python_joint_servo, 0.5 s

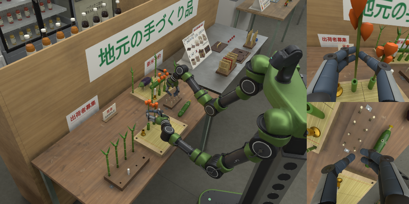R joints 38 28 93 22 -94 137, 539 -554 132, -9 -9 -99, -98 -16 11, 12, tips 0 -15 145, 12 14 146, -12 14 146. L joints -32 23 75 79 -44 15, 667 -246 198, 82 -58 -5, -58 -82 0, 3, tips 0 9 145, 12 -12 147, -12 -11 147. Torso joints 593. Base. Camera 465 1050 1372, 10 -76 -64, -99 -16 3
right.servo_j([0.671, 0.481, 1.627, 0.389, -1.636, 2.398])
right.gripper.move(0.012)
right.move_thumb(0.000, -0.015, 0.145)
right.move_index(0.012, 0.014, 0.146)
right.move_middle(-0.012, 0.014, 0.146)
left.servo_j([-0.561, 0.395, 1.307, 1.378, -0.770, 0.263])
left.gripper.move(0.003)
left.move_thumb(0.000, 0.009, 0.145)
left.move_index(0.012, -0.012, 0.147)
left.move_middle(-0.012, -0.011, 0.147)
torso.move(0.593)
base.move(0.000, 0.000, 0.000)

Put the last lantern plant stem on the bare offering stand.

right.move_index(0.012, 0.015, 0.147)
right.move_middle(-0.012, 0.015, 0.147)
left.servo_j([-0.563, 0.400, 1.172, 1.513, -0.752, 0.069])
left.gripper.move(0.000)
left.move_thumb(0.000, 0.003, 0.143)
left.move_index(0.012, -0.006, 0.145)
left.move_middle(-0.012, -0.004, 0.145)
